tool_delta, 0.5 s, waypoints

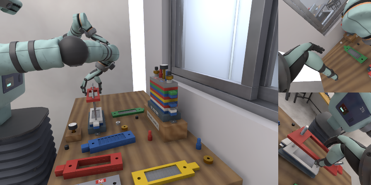R -232 217 775, 0 100 0, -97 0 -25, 52, tips 13 8 105, 20 72 105, 5 73 105. L -200 54 949, 0 100 0, -97 0 -25, 81, tips 13 10 103, 18 -89 104, 3 -90 105. Base. Camera 1180, -1 28 96, 100 5 0

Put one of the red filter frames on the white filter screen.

R500500581500500500487t501507499i500497500m500497499 L500500500500500500500 B500500500
